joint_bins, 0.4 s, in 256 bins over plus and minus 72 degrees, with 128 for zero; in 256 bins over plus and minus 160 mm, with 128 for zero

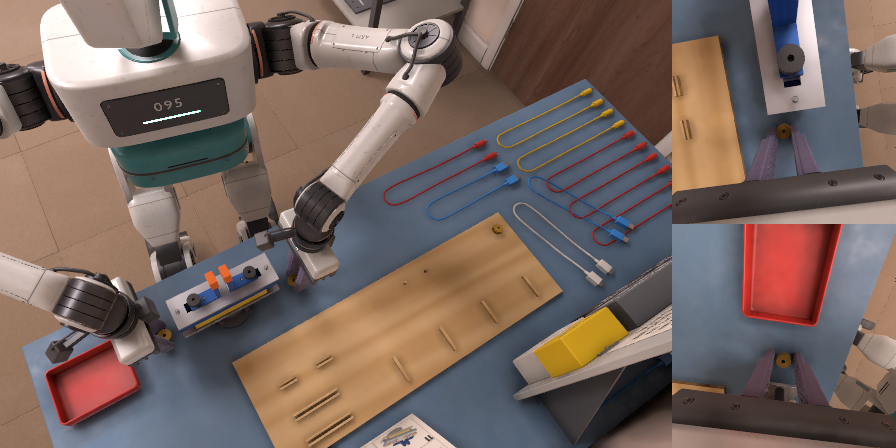R joints 119 32 -123 97 -59 66 -49, 467 -125 17, -3 16 -99, -98 -19 0, 32. L joints 124 37 -126 109 -64 62 -21, 436 141 19, 3 -15 -99, -98 -18 0, 23. Torso joints 209. Base. Camera 759 33 923, -40 22 -89, 34 94 8

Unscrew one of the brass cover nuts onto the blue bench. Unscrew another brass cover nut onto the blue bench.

128 128 128 128 128 128 128 64 128 128 128 128 128 128 128 75 128 128 128 128
